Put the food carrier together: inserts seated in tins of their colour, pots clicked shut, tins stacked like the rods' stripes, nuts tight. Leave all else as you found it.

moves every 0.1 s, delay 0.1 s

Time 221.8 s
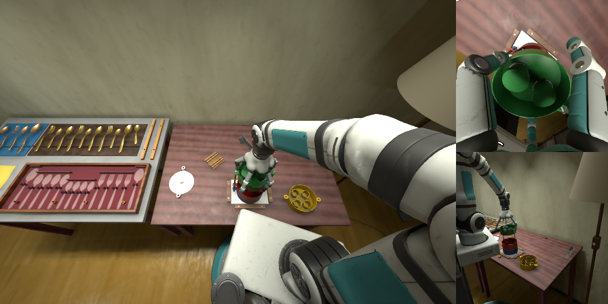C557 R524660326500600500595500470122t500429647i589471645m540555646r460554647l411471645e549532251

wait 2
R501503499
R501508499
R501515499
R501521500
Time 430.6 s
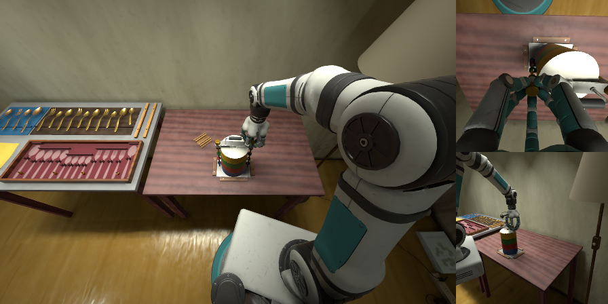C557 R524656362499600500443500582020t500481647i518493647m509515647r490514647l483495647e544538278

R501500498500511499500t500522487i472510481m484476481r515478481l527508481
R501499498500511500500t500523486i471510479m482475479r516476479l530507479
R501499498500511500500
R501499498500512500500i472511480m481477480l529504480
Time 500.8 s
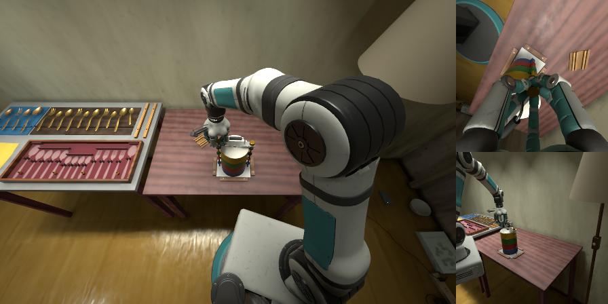C557 R486656362500600500539500592018t500485646i515491646m514512646r494516646l485498645e530544284

R500497499501512500500
R500497499500512500500i476518480m474482479l527498482
R500496499500512500500t501520487i476519480m473483480r507472482
R500496499500512500500t501520487m472484479r506471481l527497482
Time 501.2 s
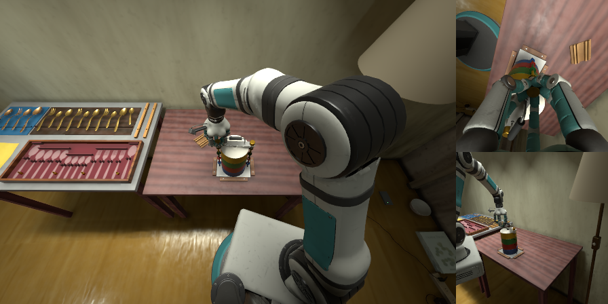C557 R486657362500600500553500585018t500485646i515491646m515511646r495516645l485498645e530544284

R500497499500511500500t501520487i476520480m470484480l527496483
hold
Rt501520487i477522480m469485479r505470480l528494482
Rt501520487i478522480m469486479r505469480
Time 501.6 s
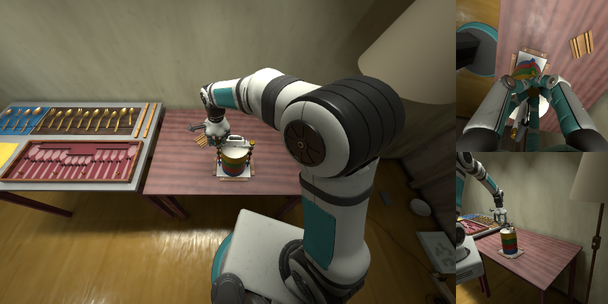C557 R486657362500600500561500579018t500485646i515491646m516510646r494517645l485498645e530544284

Rt501520487i478523480m468486479l528494482
R501496499t501512493i483512489m480489488r507481489l517501491
Rt500502499i497502499m496498499r501497499l503501499
Rt500499500i500499500m501500500r501501500l499501500
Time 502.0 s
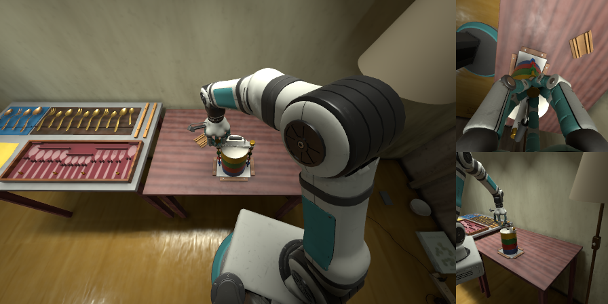C557 R486656362500600500561500579019t500485646i515491646m515511646r494516646l486496646e530544284

R501497499500500500500i501501500r500500499
R501498499500492500500t500500499i501501499m500501499r499500499l500500499
R501499499500477500500t500500499r499500499l500500499
R501499499500466500500t500497499i503500499m501503499r498502499l497499499
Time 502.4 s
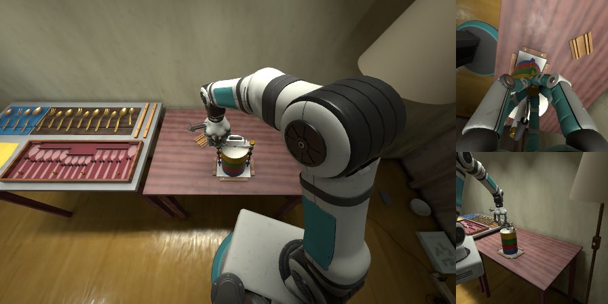C557 R486656362500600500553500585023t500482647i517490647m517512647r493519646l483496646e530544284

R501499499500464500500t500492500i507500500m501507500r494505500l493497500
R501499498500470500500i507501500m500507500r493504501l492497500
R500499498500484500500t500496501i505502501m498505501r494501501l495498501
Rt500499500l498499501
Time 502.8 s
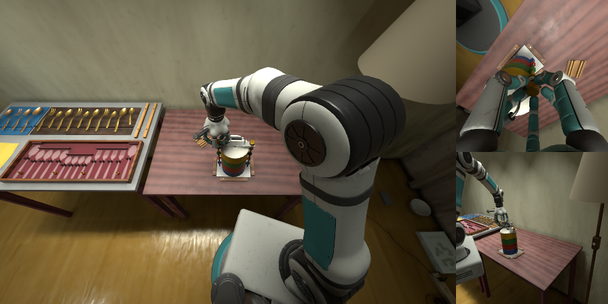C557 R486656362500600500508500600035t500475646i523491646m517518646r487522646l477493646e530544284

Rm498501500
R501499499r500499500
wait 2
R501500499
R501501499
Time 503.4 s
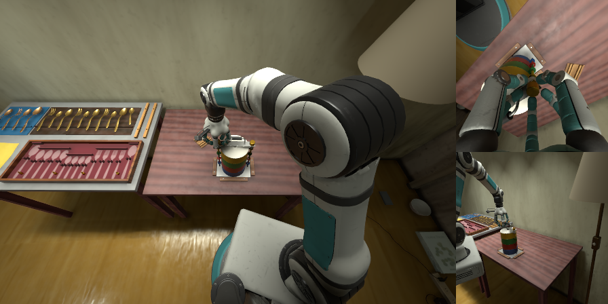C557 R486656362500600500507500600034t500475646i524492647m515520646r485521646l476493647e530544285

hold
hold
R500499499501496500500t500501500i498501499l501500500
R500499499501492500500t500504500i495502499m497497500r502497500l504501500
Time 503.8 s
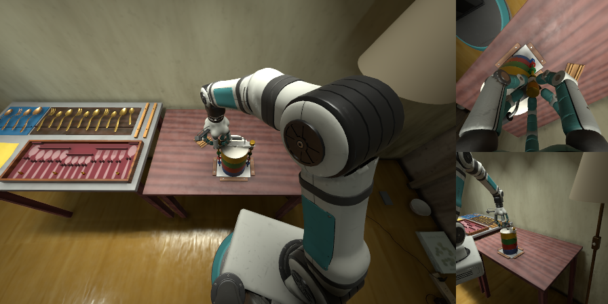C557 R486656362500600500505500600034t500475646i524492647m515520646r486521646l476492647e530544285

Ri495502500r502496500l505501500
Rt500505500i496501500m497497500r502496500l505501500
Rt500505500i496501500m497496500r502496500l505502500
Ri495501500m497496500r503496500l505502500
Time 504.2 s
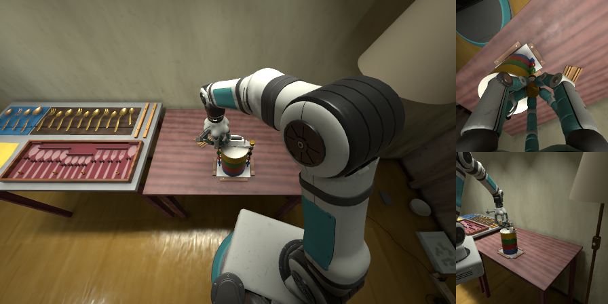C557 R485656362500600500500500600024t500481646i519494647m512517647r488517646l481494647e530544285

R500499499500504500500t500505500i495501500m497496500l505502500
R501499499500509500500t500501500i499500500m499499500r501500500l501500500
R501499498500511500500t500508495i489504493m493490493r507491493l512503493
R501500498500511500500t500515490i479508485m486482485r513482486l522506485
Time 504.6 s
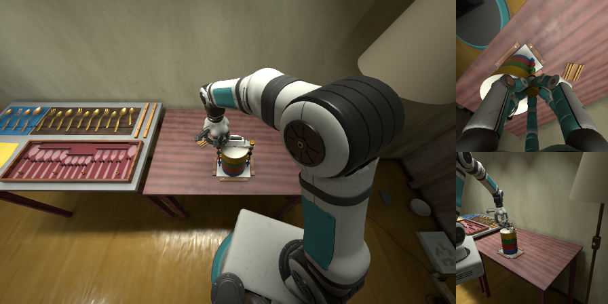C557 R485656362500600500511500599021t500483647i517494647m512515647r489516647l483495647e530544284

R500499499500511500500t500520487i472510479m481476479r516475480l529508479
R501498499500511500500i474511480m481478480r515476481l527507480
R501498499500511501500i475512481m481479481r514477482l527505481
R500497499500511501500i476514481
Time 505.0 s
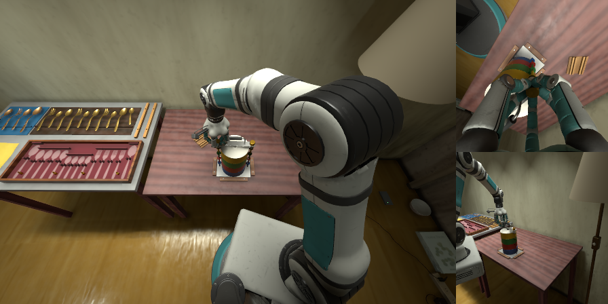C557 R486657362500600500527500596017t500484645i514491645m513512645r492514645l484497645e530544285

R500497499500512500500m479481482l527503482
R500497499500512500500i477516482m478482482r512476483l528501482
R500497499500511500500
R500497499500511500500i477518482m476483482r509475483l528499482
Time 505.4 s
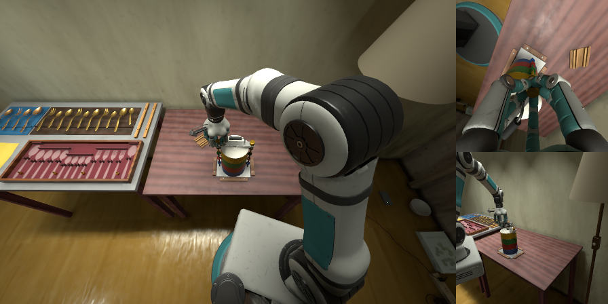C557 R486657362500600500543500590017t500485645i514490645m514511645r494515645l485498645e530544285

R500497499500512500500i478519481m475484481r508474482l528498482
R500497499500512500500i478520481m473485481
R500497499500512500500i478521481r507473482l528498482
R500497499500512500500i478522481m472486481r506472481l529496481
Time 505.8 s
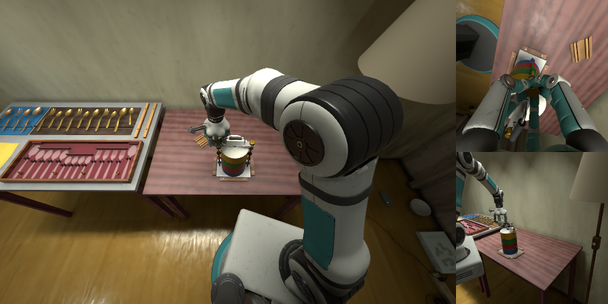C557 R485657362500600500557500582018t500485645i514491645m515510645r495516645l485498645e530544285

R501497499500508500500
R501497499t501518488i479521481m471487481r505471481l529495481
Rt501518489i479522481r504470482
hold
Rt501518488i479523481m470488481r503470481l530494480
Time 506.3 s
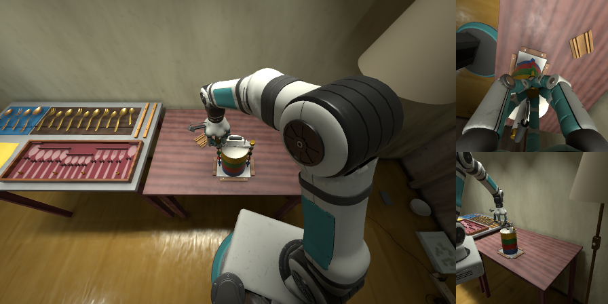C557 R486657362500600500561500579018t500485645i514492645m515510645r495516645l485497645e530544285

Rt501518488i480523481m469488481r503469481
R501496499t501518488i480524481r502469481
R501495499t502517489r502468481l527503481
Rt502517489i481523482
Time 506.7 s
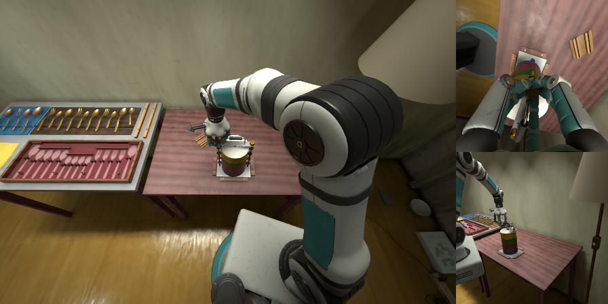C557 R486657362500600500561500579017t500485645i514493645m514511645r493516645l487491645e530544285

Rt502517489m470488480r502468480l527504481
Rt502517489
Rt502517489r502467480l527505481
Rt501509495i489512492m487490491r505484491l515503492
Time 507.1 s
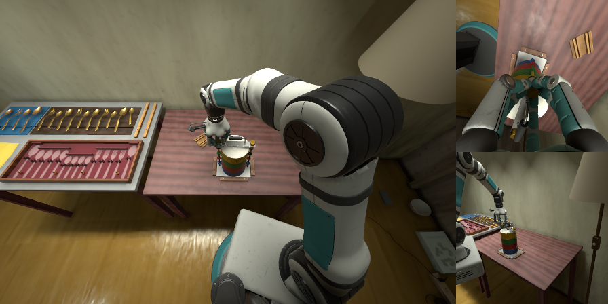C557 R486657362500600500561500579017t500485645i514493645m513512645r493516646l487491645e530544284

R501495499t500499500i500499500m500499500r501500500l501500500
Rm501500500r500501500l500499500
R501496499501499500500i501501500m499501500l500499500
R501498499501489500500t500500499i500502499m499501499r499499499l500500498
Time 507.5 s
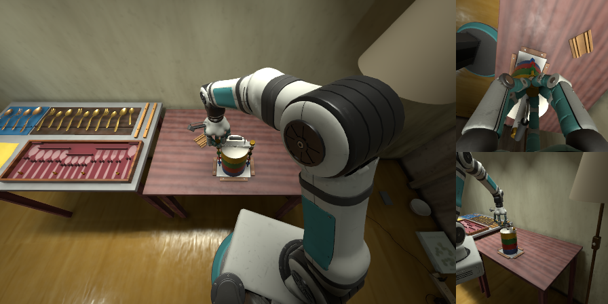C557 R486656362500600500561500579022t500482646i516491646m516513646r493518646l485490647e530544284

R501499499500474500500t500500499i501501499m499501499r499500499
R501499499500465500500t500496499i504500499m502504499r497503499l496499498
R501499498500464500500t500494500i506500500m502506500r494504500l492501500
R501499498500473500500t500493501m501506501r495503501l491501501
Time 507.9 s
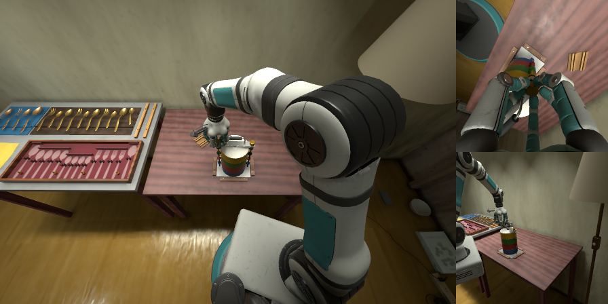C557 R486656362500600501518499598028t500479645i520492646m516516645r490520645l482490645e530544284

R500499499500487500500t500496501m499504501r496501501l494502502
R500499499t500499501
hold
hold
hold
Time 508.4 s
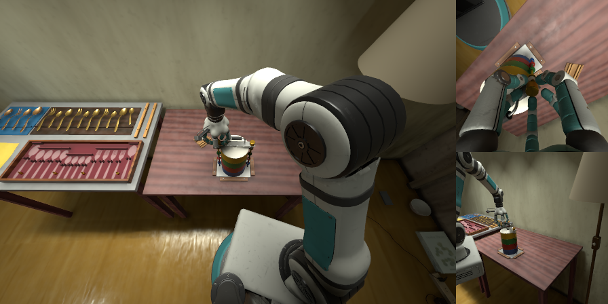C557 R485656362500600500507500600034t500475647i523492646m515520646r486521646l476492647e530544284

hold
R501501498
hold
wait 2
R500499499500496500500t500504500i498501500m498498500r501498500l503502500
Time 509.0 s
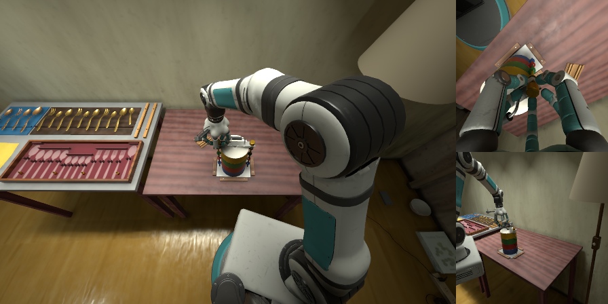C557 R485656362500600500507500600034t500475647i523492646m515520646r486521646l476492647e530544284

R500499498500493500500t500505500i496502500m497497500r502496500l505502500
R500499498500495500500t500505500m497497500l505502500
Rt500505500i496502500m497496500r502496500l505502500
R501499499t500505500i496501500m497496500r503496500l505502500
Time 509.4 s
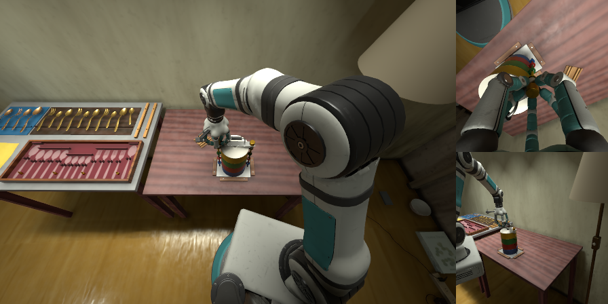C557 R485656362500600500500500600026t500480647i520493646m513517647r487518646l480493647e530544284

Rt500505500i496501500m497496500r500501500l505502500
R501499499500504500500t500505500i496501500m500500499r499501500l505502500
R501499498500509500500t500500499i495502500m500500499l501500499
R501499499500511500500t500505497i495502497m495493496r504494497l507502496
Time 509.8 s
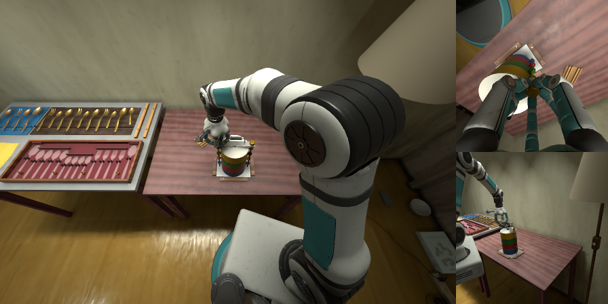C557 R485656362500600500504500600023t500484648i517494647m512516647r487518647l483495648e530544284

R500500499500511500500t500513493i484505490m487483489r511484491l518504489
R501499499500511500500t500519489i476508482m482477482r516478484l527507482
R501498499500511501500t500515491i481508487m484482486r513483488l522505486
R501498499500511501500t500516491i480509486m483482486r513482488l523505486
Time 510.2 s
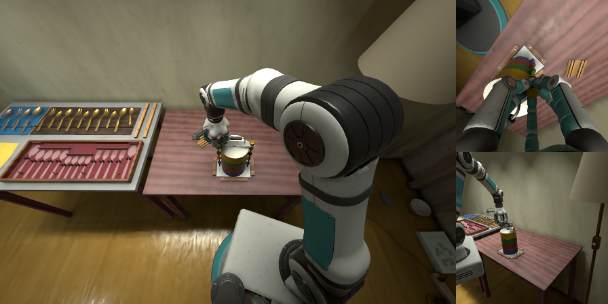C557 R485657362500600500521500598018t500486646i515493646m513513646r489515646l485496646e530544284

R500498499500511500500t500518489i478511484m481481484r513480486l526505484
R500498499500512500500t500520487i475512481m478479481r514477483l528504481
R500498499500512500500i475513480m477480481r514476482l529503480
R500498499500511500500i476514480r513476482l529501480
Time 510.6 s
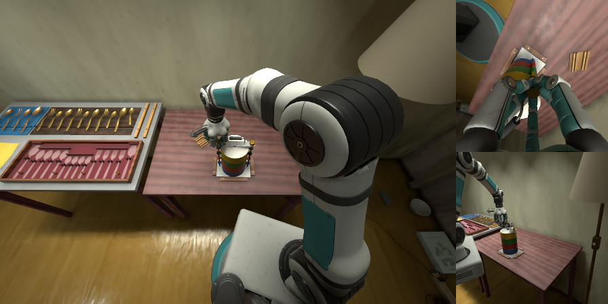C557 R485657362500600500538500593018t500486646i514492646m514512646r491516646l485498646e530544285

R500498499500511500500i476516480m475482481r512476482l529500481
R500497499500512500500l530499481
R500497499500512501500i477517480m473483481r510475482l530498481
R501497499500511501500
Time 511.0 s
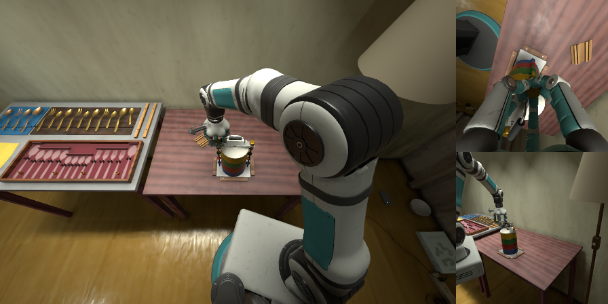C557 R485657362500600500553500585018t500486646i513491645m515511646r493517646l485498646e530544285

R501497499500511500500i477519480m472484481r508473482l529498481
Rt501519487i478520480m470485481l529497481
R500497499500503500500
Rt501519487i479521480m469487480r506471481l529496480
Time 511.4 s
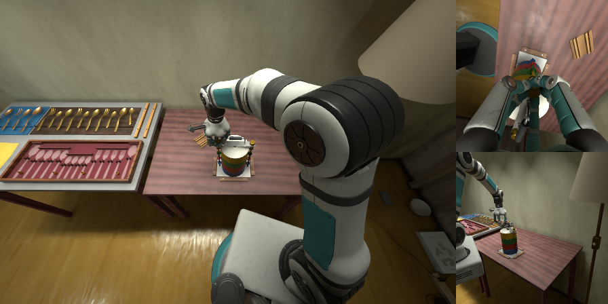C557 R485657362500600500561500579018t500487646i513491645m516510646r494517645l486497646e530544284

Rt501519487i479522480m468487480
R501497500500502500500t501515491i481515485m475487485r508478486l523501486
Rt500505497i494505496m492495496r502492496l506504496
R501496499t500499500i501500500m501500500r500501500l498503500
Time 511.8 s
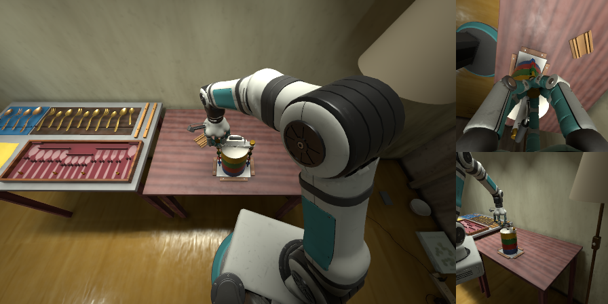C557 R485657362500600500561500579018t500486646i513491645m516510645r494518645l488493645e530544284

R501497499500500500500i501500500l498503500
R501498500500495500500m500501500r499500500l498503500
R501498499500482500500t500500499i501501499
R501498499500469500500t500498499i503500499m500503499r498501499l497501499
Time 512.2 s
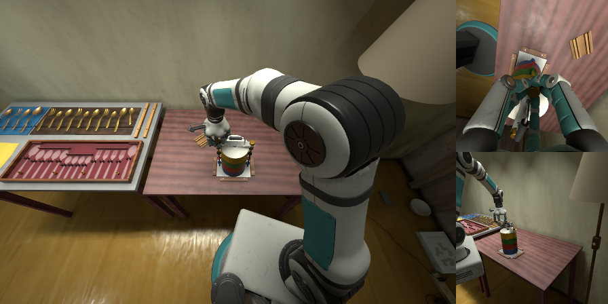C557 R485656362500600500556500583023t500484647i515489646m518511646r493520646l484495647e530544284

R501499499500463500500t500492499i508500500m501507499r494504499l493499499
R501499499500466500500t500490500i509501501m500509500r492504500l491498499
R501499499500480500500t500493501i506502502m499507501r493503501l493498501
R501499498500493500500i503502501m498503501r497500501l497498501
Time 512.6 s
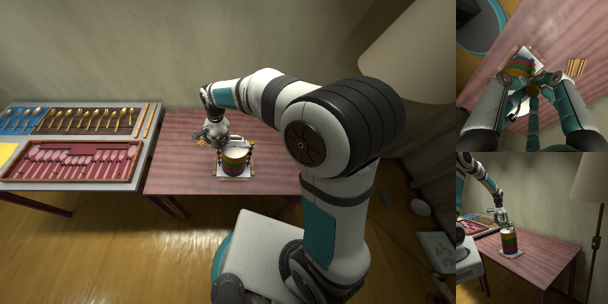C557 R485656362500600500509500600035t500476646i522490646m518518646r486523646l477494645e530544284

Rm498501501r500498501l500499501
Rr501497500
R500499499500500500500t500502500i499501500m498500500r500499500l501500500
R501499500500497500500t500505500i496502500m497497500r502497500l504501500
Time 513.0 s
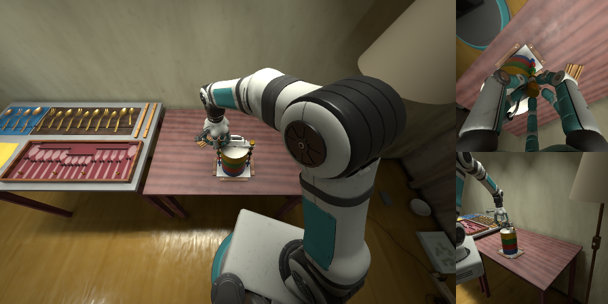C557 R485656362500600500506500600036t500474647i524492646m516520647r485521647l476492647e530544284

R501499500500493500500t500505500m497496500r503496500l505501500
Rt500505500i495502500m497496500l505501500
R501499499t500505500i495501500m497496500r503495500l505502500
Rt500505500i495501500m497496500r503495500l505502500
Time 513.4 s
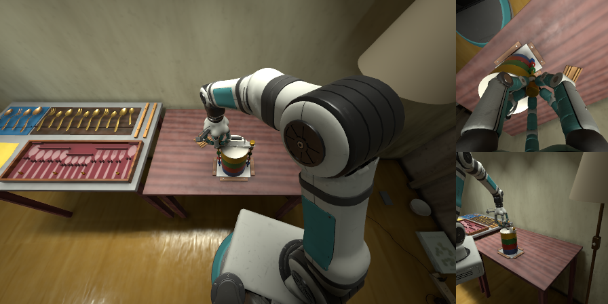C557 R485656362500600500500500600026t500480647i519494647m512517647r488518647l480493647e530544285

Rt500505500i495502500m497496500l505502500
R501499499500504500500t500501499i499501499m499499499r501499499l501500499
R501500499500509500500t500508495i488504493m492490493r507490493l511504493
R501500499500511500500t500516490i478507485m486481485r513481485l522507485
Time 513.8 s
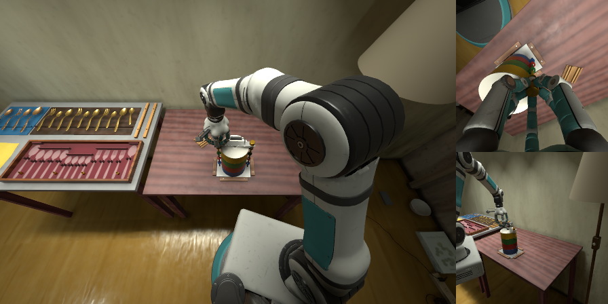C557 R485656362500600500504500600022t500482647i517494647m512515647r489516647l483495647e530544285

R501499499500511500500t500521487i471510479m482476479r517475480l528509480
R501498498500511500500i473510480m482477480r516476481l527508481
R501497498500511500500m482478481r514476481l527507481
R501497498500511500500i474512481m481479482r513475482l526505482
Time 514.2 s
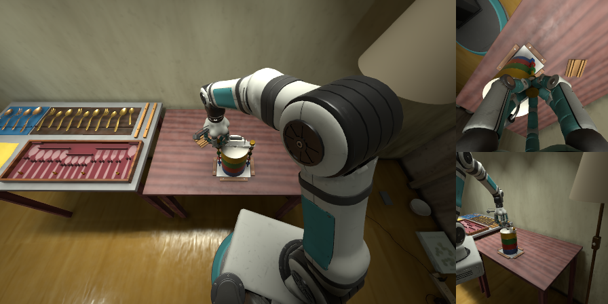C557 R486657362500600500521500598017t500484646i515493646m512512646r492515645l485497645e530544285

R500497499500511501500r512475482
R500497499500511501500i474514480m479481481l526503482
R500497499500512500500
R500497499500512500500i475516480m477482481r511475482l527501482
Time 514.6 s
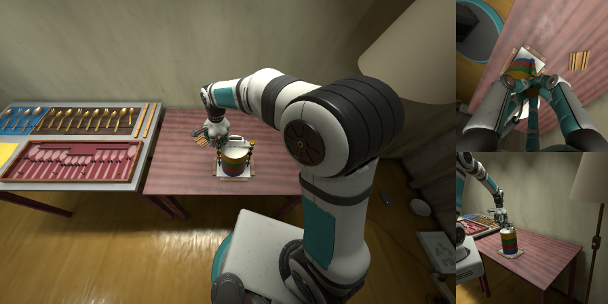C557 R486657362500600500537500593017t500484646i515491646m514511645r493515645l485498645e530544285

R500497499500511500500
R500497499500511500500i476518480m475484482r510474482l527499482
R500497499500512500500
R500497499500512500500i476519480m474485482r508473482l528496482
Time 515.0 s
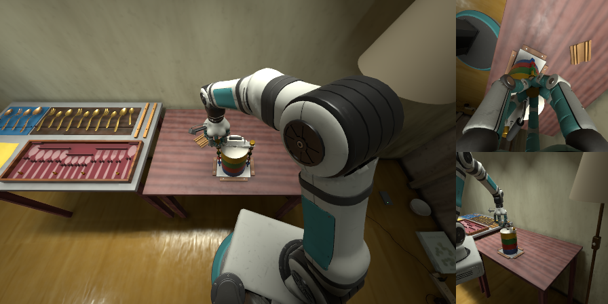C557 R486657362500600500552500585017t500485646i514491646m514510645r494516645l485499645e530544285

R500497499500511500500
R500497499500508500500i477522479m473486481r507472482l528494482
Rt501519487m472486481r506472482l529493482
Rt501519488i478524480m471487482r505471482l529491482
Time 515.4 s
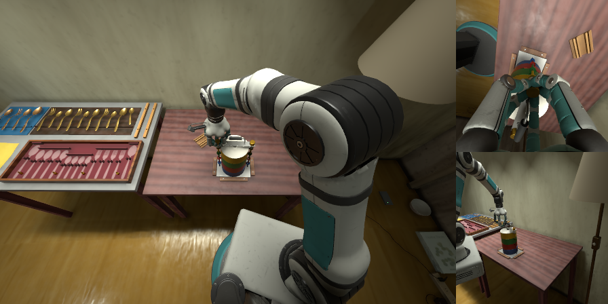C557 R486657362500600500562500579017t500485646i514490646m515510645r494516645l485499645e529544285

hold
Rt501515491i481518484m478487486r507478486l524496486
R501496499t500505497i493506496m493496496r502492496l508499496
Rt500499500i501500500m500501500r499500500l499500500
R500496499500500500500m500501500r499500500
R500497499500495500500r498500500l500498500
R501498499500482500500t500500499i501501499m499501499l500498499
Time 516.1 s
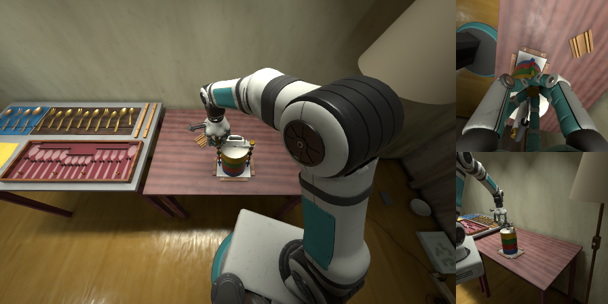C557 R485656362500600500560500580022t500482646i515488646m517511646r494519646l482500646e530544285

R501499499500469501500t500498499i503500499m501502499r498501499l499498499
R501499499500464501500t500493500i507500500m502507500r495503500l495496500
R501499498500466500500t500492500i508501501m501508501r493504500l494495500
R501499498500479500500t500495500i506502501m499506501r494502501l495495501
